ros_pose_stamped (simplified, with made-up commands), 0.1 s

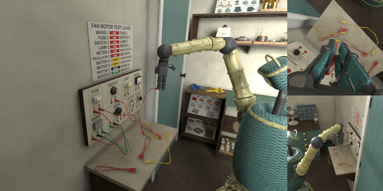R 677 -159 1172, 4 -14 -99, -14 98 -14, 11. Base. Camera 617 921 1500, 15 -93 -34, -99 -17 2
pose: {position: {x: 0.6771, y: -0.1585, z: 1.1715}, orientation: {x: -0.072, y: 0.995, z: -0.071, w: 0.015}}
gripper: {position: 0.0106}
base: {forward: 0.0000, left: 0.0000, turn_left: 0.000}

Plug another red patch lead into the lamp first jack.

pose: {position: {x: 0.6706, y: -0.1677, z: 1.2273}, orientation: {x: -0.094, y: 0.992, z: -0.080, w: 0.014}}
gripper: {position: 0.0003}
